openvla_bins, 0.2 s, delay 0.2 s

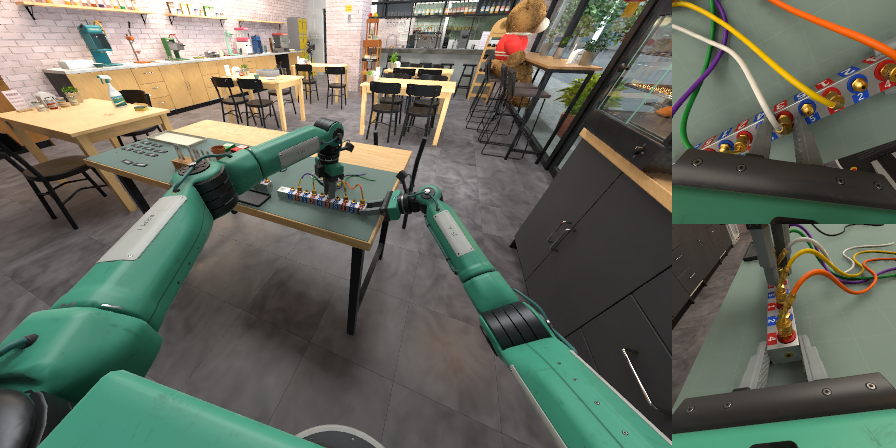R 99 -52 768, -87 9 49, 35 -60 72, 35. L -23 -109 789, 0 77 64, 51 55 -66, 24. Camera 472, 0 -77 -64

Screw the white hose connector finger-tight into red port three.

128 128 128 128 128 128 57 127 128 128 128 62 73 42
